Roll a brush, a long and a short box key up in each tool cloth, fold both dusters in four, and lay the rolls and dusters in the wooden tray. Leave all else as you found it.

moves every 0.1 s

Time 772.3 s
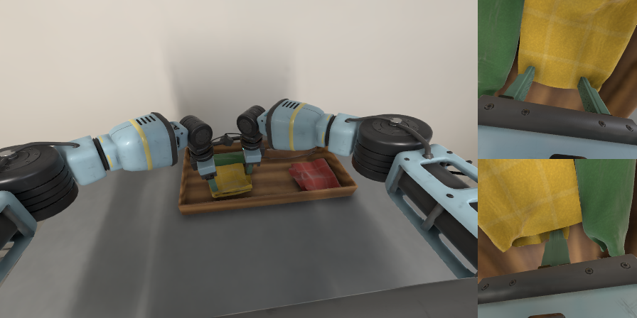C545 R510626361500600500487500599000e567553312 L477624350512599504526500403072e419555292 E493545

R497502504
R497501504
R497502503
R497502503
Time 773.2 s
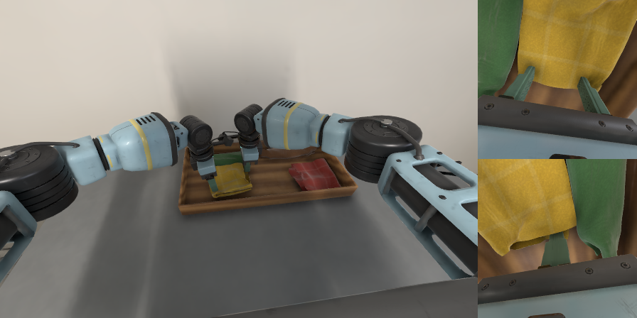C545 R508626363500600500487500599000e563554311 L477624350512599504526500403072e419555292 E493545

R498502501
R497501501
R496501500
R496502500
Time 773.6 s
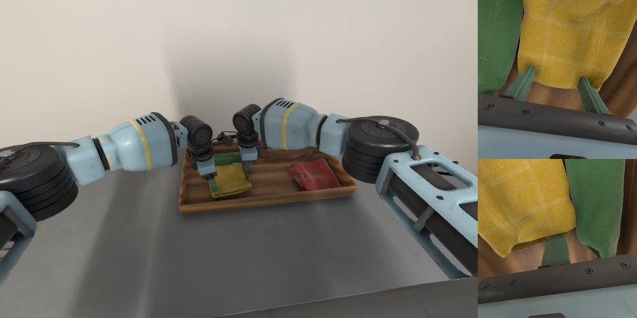C545 R507626363500600500487500599000e562554311 L477624350512599504526500403072e419555292 E493545

R497502501
R497502501
hold
hold
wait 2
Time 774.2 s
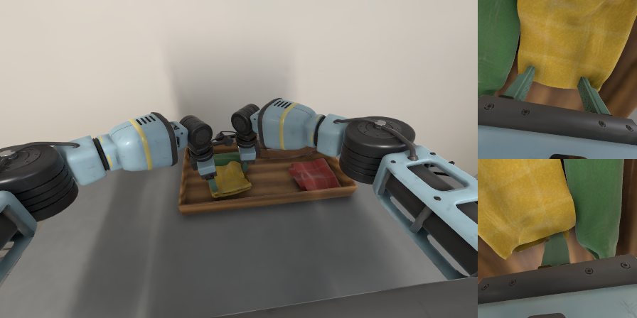C545 R506626363500600500487500599000e561554311 L477624350512599504526500403072e419555292 E493545

R501497500500500501500
R502493500
R503487500500499502500
R503483497501499504500
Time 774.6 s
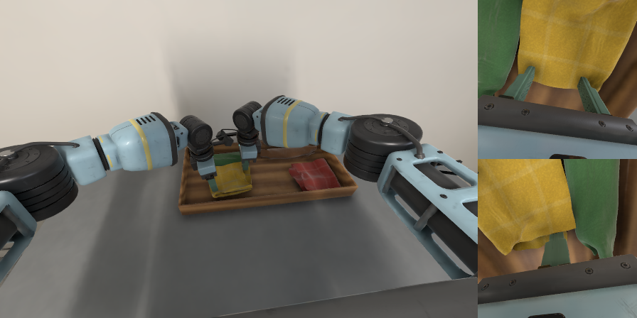C545 R507623363498600500487500599000e563553311 L477624350512599504526500403072e419555292 E493545

R503482495503500505500
R503482494505500505500
R502483492505499505500
R502484491505499505500
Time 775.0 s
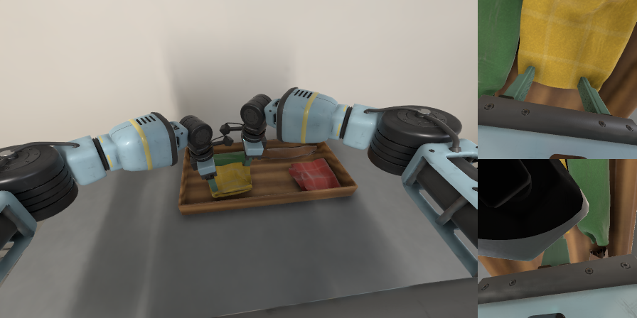C545 R508615360491599506486492599000e575548311 L477624350512599504526500403072e419555292 E493545

R502484491505500505500
R502484492505500505500e521489496
R502487493504500504500
R502491495503500503500
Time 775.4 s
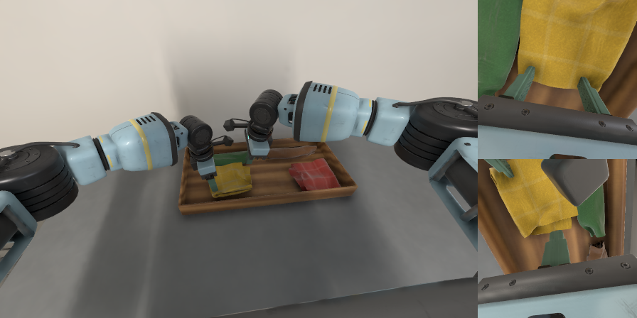C545 R509608357484598514487484598000e584544310 L477625350512599504526500403072e419556292 E493545

hold
R500499500
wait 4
R500501501
hold
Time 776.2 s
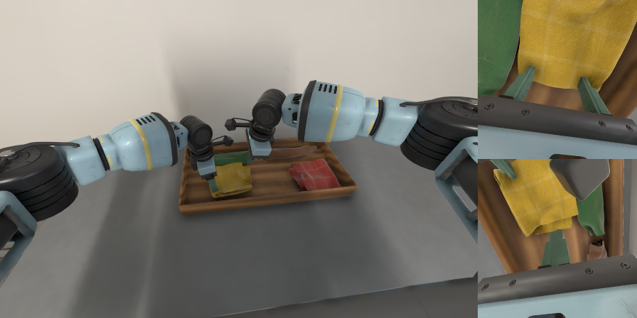C545 R509607356482597515487482598000e585544309 L477625350512599504526500403072e419555292 E493545

R500501501
hold
hold
R503498500500500499540 L500495500500501501500
R507495499500500499540 L500487499
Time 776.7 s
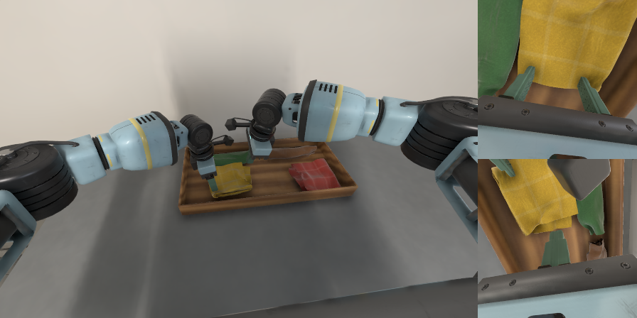C545 R510607356483597515487482598000e585544309 L477623349511599504525501403072e420555292 E493545

R511491497500500498540 L499476499501500500500
R514489496500500498540 L498469497502500500500
R518489495500501498540 L495468493502501501500
R521491495500501497540 L491472488502502502500
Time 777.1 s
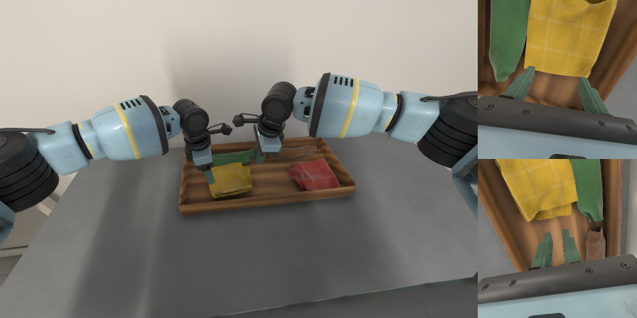C545 R517602354486598515487483598025e590541308 L475610347510599506524504403072e415549292 E493545

R521492496500500497540 L486476483503502502500e476481492
R520494496500500497540 L483481480503502502500
R521495495501501497533 L481484477503502502500
R522495495501501497500e515492493 L481485476502502502500
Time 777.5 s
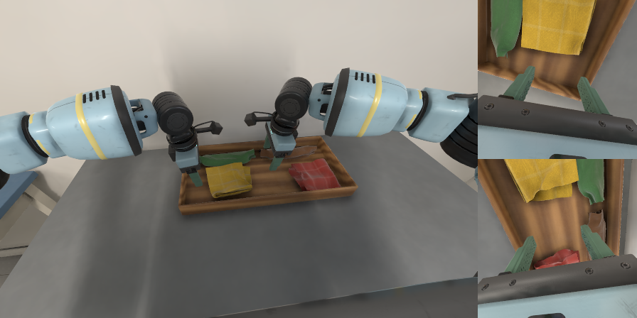C545 R526599352490598517487482598079e597539305 L468602338507599511521510403072e404542287 E493545

R522494495500500497500 L482485476502502502500
R521495495500500497500 L482485476502502503500
R520496495500501498500 L481487475502502503500
R517497495500501498500 L482489474501502502500
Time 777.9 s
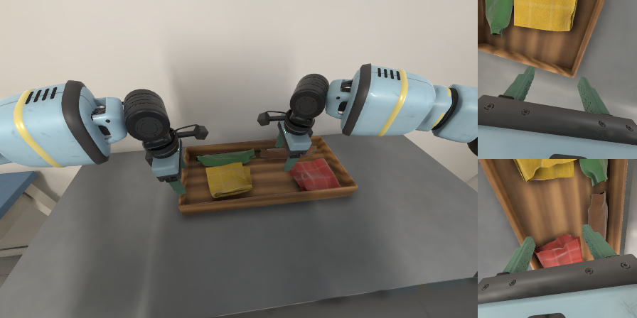C545 R535597350494598517487482598079e604537302 L460596327504599515518514403072e393537281 E493545

R515498495 L482491473500502502500e479491484
R513499495500500499500 L483492472e480490483
R512499495500500499500 L483493471499501502500e481494483
R511498495500500499500 L483493472499501502500
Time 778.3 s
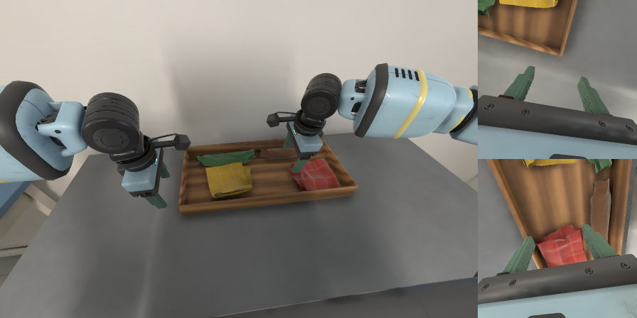C545 R541596348496598517487482598079e609536299 L452592314501599515515514402072e384534273 E493545

R512499495 L483494471499501502500
R512498495500500499500 L483493471499501502500
R512499495 L483493471499501502500
R511500495500500499500 L484494472500501502500
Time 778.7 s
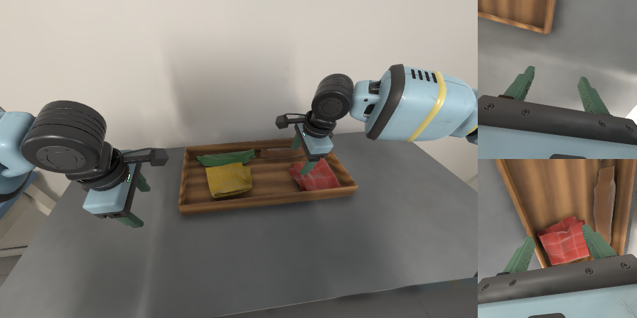C545 R546596346497598517487482598079e613536296 L445589301499599514513514402072e376533264 E493545

R509499496500500499500 L487495477
R507499497500500499500 L490496484499501501500
L495498492
hold
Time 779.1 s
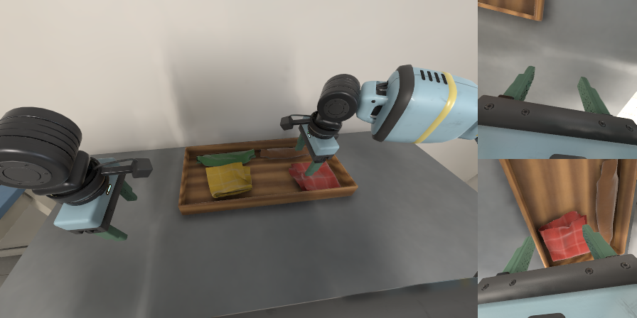C545 R548595345498598517487482598079e615536294 L442588295498599514512514402072e372533259 E493545

hold
R502498494499500500530 L500500500500500500538
R503496486e507496494
R505494477499501500500e510494490 L500500500e500496500
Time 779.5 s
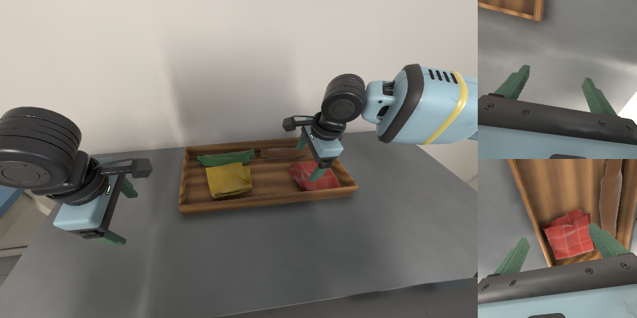C545 R549594340498599517487483598106e617535293 L442587295498599514512514402095e372533258 E493545

R506492471498500500500
R507491469498500499500
R506491469498500499500
R506491469498500500500
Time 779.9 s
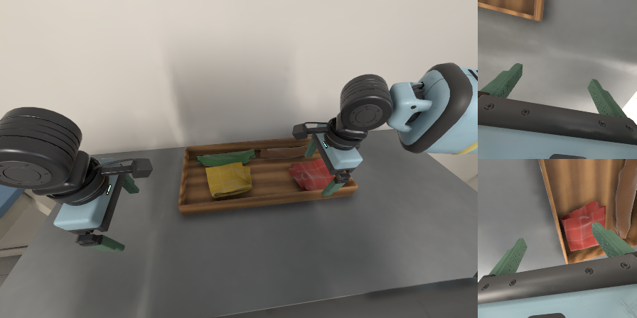C545 R552590327499599514487486598109e623534288 L442588295498599514512514402110e372532258 E493545

R506492469498500500500
R507492468497500500500
R507491470e511496486
R505493476498500500500e508495489
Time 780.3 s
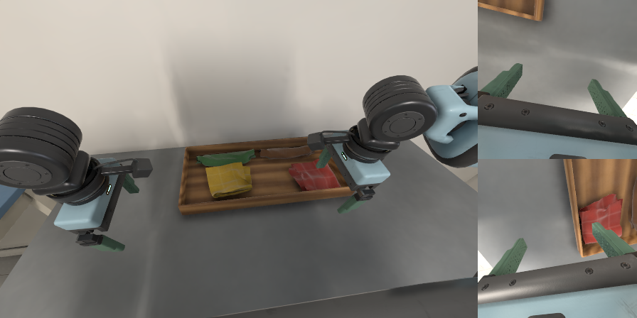C545 R555586314498599512487488598109e628533282 L442588295498599514512514402110e372532259 E493545

R503495482
R502498491
hold
hold
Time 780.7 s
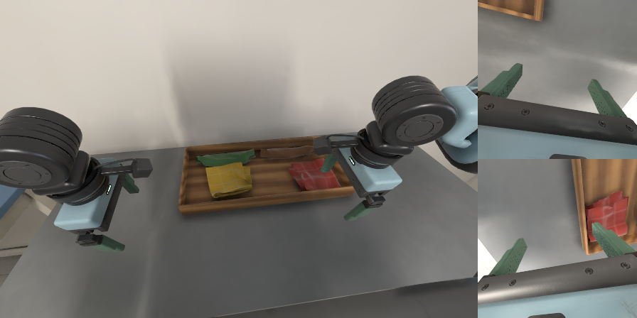C545 R556585310498599511487489599109e630532279 L442588295498599514512514402110e372532258 E493545

hold
hold
hold
hold
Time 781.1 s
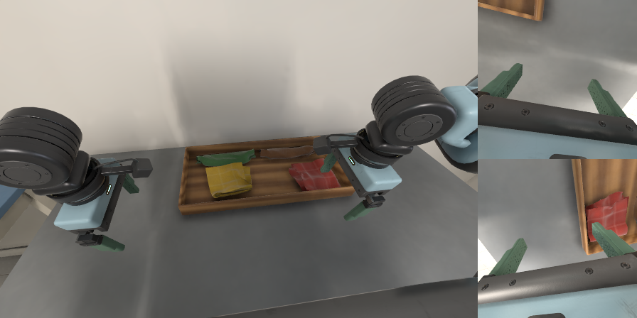C545 R556586310498599510487489599109e630532279 L442588295498599514512514402110e372532259 E493545

hold
hold
hold
hold
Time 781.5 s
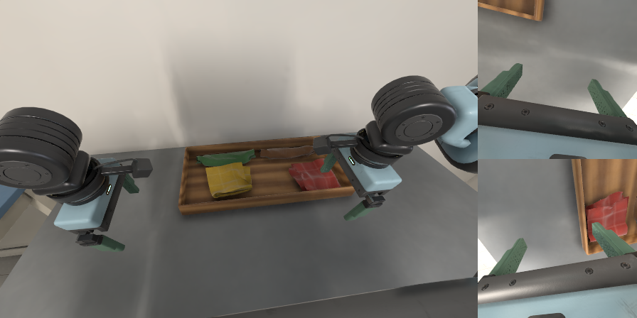C545 R556586310498599510487489599109e630532279 L442588295498599514512514402110e372532258 E493545

done
